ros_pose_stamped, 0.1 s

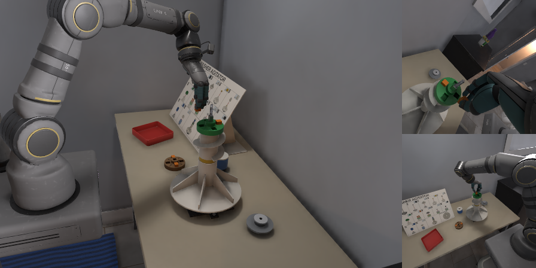R 459 99 316, 0 0 -100, 2 -100 0, 8, tips 13 28 104, 18 49 105, 3 49 106. Base. Camera 193 -678 657, 30 83 -47, 95 -31 5
pose: {position: {x: 0.4589, y: 0.0987, z: 0.3159}, orientation: {x: -1.000, y: -0.011, z: 0.000, w: 0.001}}
gripper: {position: 0.0085}
thumb: {thumb_x: 0.0129, thumb_y: 0.0282, thumb_z: 0.1041}
index: {index_x: 0.0178, index_y: 0.0494, index_z: 0.1050}
middle: {middle_x: 0.0031, middle_y: 0.0491, middle_z: 0.1055}
base: {forward: 0.0000, left: 0.0000, turn_left: 0.000}

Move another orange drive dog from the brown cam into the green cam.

pose: {position: {x: 0.4640, y: 0.0763, z: 0.3261}, orientation: {x: -1.000, y: -0.014, z: -0.001, w: 0.001}}
gripper: {position: 0.0000}
thumb: {thumb_x: 0.0139, thumb_y: 0.0394, thumb_z: 0.1006}
index: {index_x: 0.0170, index_y: 0.0437, index_z: 0.1032}
middle: {middle_x: 0.0034, middle_y: 0.0455, middle_z: 0.1040}
base: {forward: -0.0002, left: 0.0001, turn_left: 0.000}
